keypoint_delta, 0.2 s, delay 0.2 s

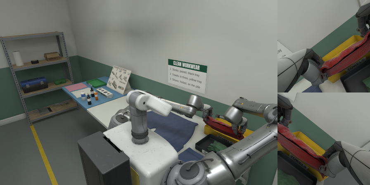R 565 688 944, 15 98 12, 75 -19 63, 9, tips 17 40 133, 25 65 135, 6 66 136, -11 60 131. L 437 687 1103, 14 98 11, -77 18 -61, 10, tips 17 -41 132, 25 -67 135, 7 -68 135, -11 -63 131. Base. Camera 851, -2 38 92, 100 6 0

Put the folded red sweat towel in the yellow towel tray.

R512498505508498507495501496t501514495i499489496m500494498r500498499 L514498503509498509493501496t501489496i499510497m500505498r500500501 B500500500
